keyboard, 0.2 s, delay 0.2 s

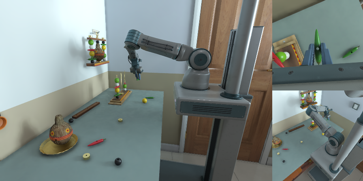R 24 269 1317, 20 91 37, 88 0 -48, 15. Base. Camera 434, 0 28 96, 100 -1 0

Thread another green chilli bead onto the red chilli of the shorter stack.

> a37 r37 w12 q10 x7
